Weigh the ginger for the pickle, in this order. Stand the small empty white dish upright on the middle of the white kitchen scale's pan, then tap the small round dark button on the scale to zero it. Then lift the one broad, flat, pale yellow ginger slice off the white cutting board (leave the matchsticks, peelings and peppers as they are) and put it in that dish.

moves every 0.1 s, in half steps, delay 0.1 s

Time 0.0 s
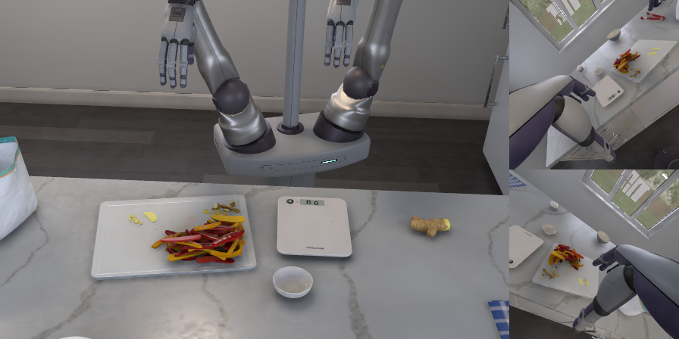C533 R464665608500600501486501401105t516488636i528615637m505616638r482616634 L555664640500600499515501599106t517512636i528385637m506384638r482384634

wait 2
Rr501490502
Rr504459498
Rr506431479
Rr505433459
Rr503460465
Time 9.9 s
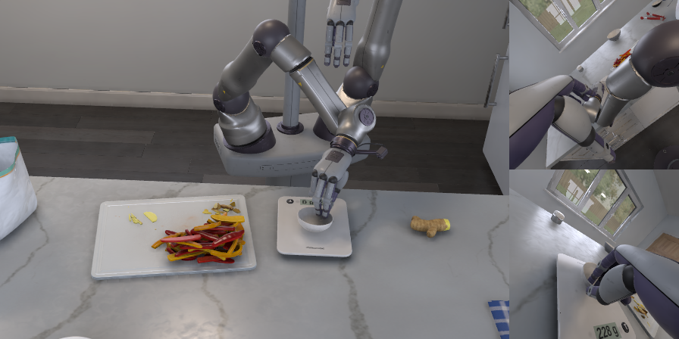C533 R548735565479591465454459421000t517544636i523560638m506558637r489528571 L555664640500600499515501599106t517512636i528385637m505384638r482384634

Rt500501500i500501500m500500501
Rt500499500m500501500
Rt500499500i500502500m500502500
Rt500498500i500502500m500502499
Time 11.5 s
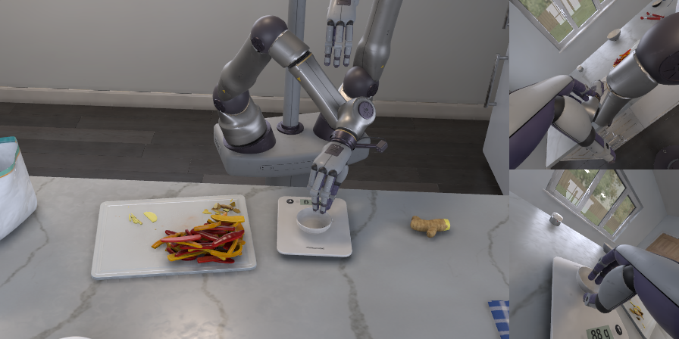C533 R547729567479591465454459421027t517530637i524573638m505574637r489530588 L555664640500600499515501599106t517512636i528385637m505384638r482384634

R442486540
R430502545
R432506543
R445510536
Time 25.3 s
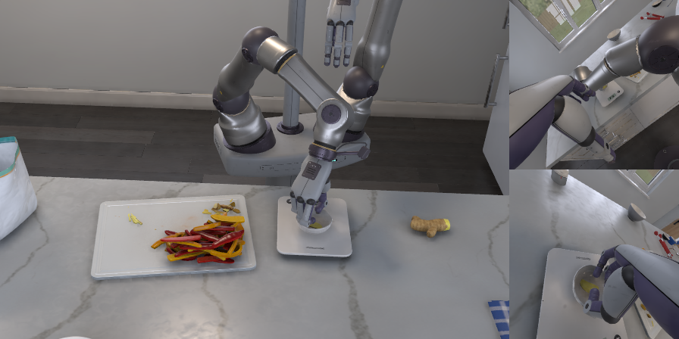C533 R541736557506599509443511419005t517531613i525571614m505535594r489530585 L555664640500600499515501599106t517512636i528385637m505384638r482384634

R494456510m500501503
R492444516
R487436526
R480436536i500501500
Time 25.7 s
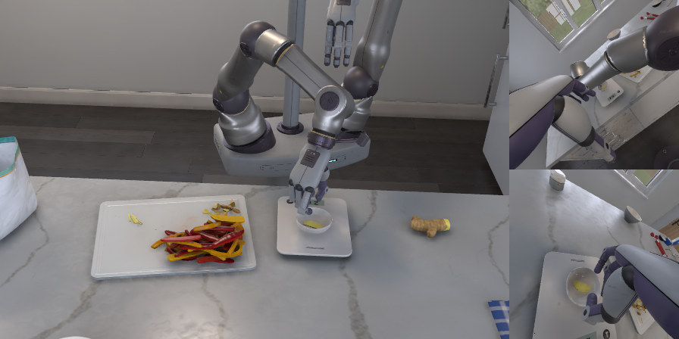C533 R540725560506599508443511419019t517523616i526580614m506536598r489531588 L555664640500600499515501599106t517512636i528385637m506384638r482384634

R472438546
R469442552
R471450552
R476458545
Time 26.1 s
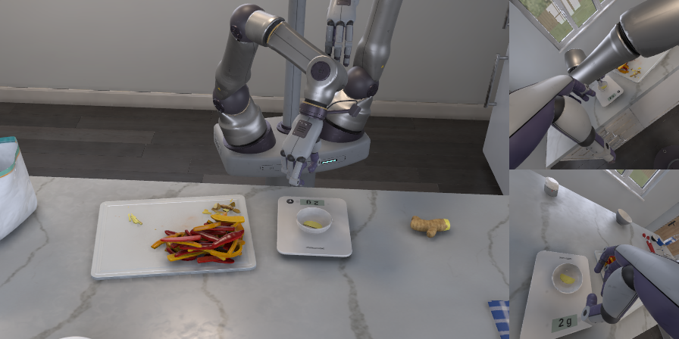C533 R533711572506599508443510419020t517522616i526581614m505536598r489531588 L555664640500600499515501599106t517512636i528385637m506384638r482384634

R481470533
R487480522
hold
R499498502
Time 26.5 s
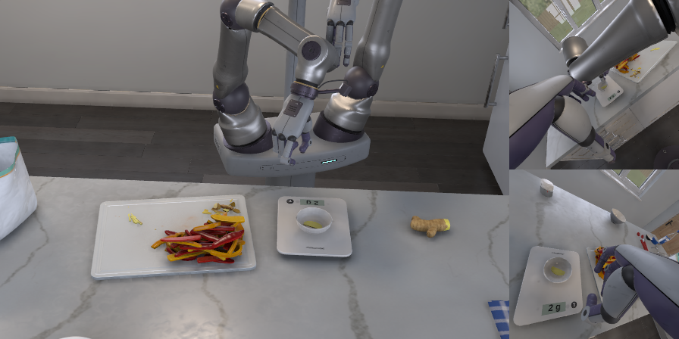C533 R530706577506599508443510419020t517522616i526581614m505536598r489531588 L555664640500600499515501599106t517512636i528385637m506384638r482384634

hold
hold
hold
hold
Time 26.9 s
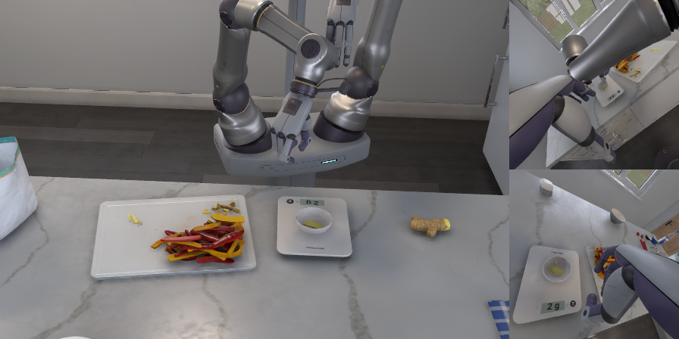C533 R530706577506599509443511419020t517522616i526581614m506536598r489531588 L555664640500600499515501599106t517512636i528385637m506384638r482384634

hold
hold
hold
hold
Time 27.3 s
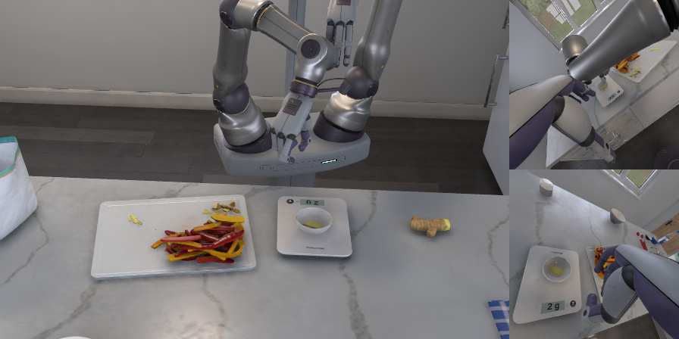C533 R530706577506599509443511419020t517522616i526581614m506536598r489531588 L555664640500600499515501599106t517512636i528385637m506384638r482384634

done
